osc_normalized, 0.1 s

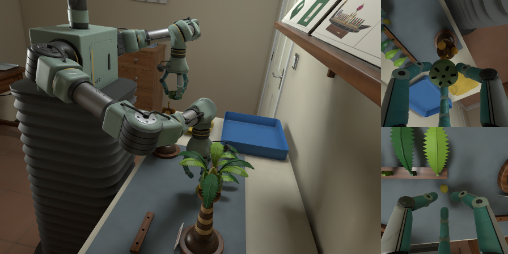R 514 -116 82, 7 -9 -99, -48 -88 4, 32, tips 0 -24 146, 20 12 146, -21 12 146. L 354 137 287, 0 0 -100, -100 5 0, 54, tips 0 34 146, 32 -18 146, -30 -18 146. Base. Camera 570 -909 648, -12 89 -43, 98 18 10

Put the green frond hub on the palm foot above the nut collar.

[0.012, -0.001, -0.002, 0.000, 0.000, 0.000, 0.55, 0.000, 0.000, 0.000, 0.000, 0.000, 0.000, 0.000, 0.000, 0.000, 0.000, 0.000, 0.000, 0.000, 0.000, 0.000, 0.46, 0.000, 0.000, 0.000, 0.000, 0.000, 0.000, 0.000, 0.000, 0.000, 0.000, 0.000, 0.000]
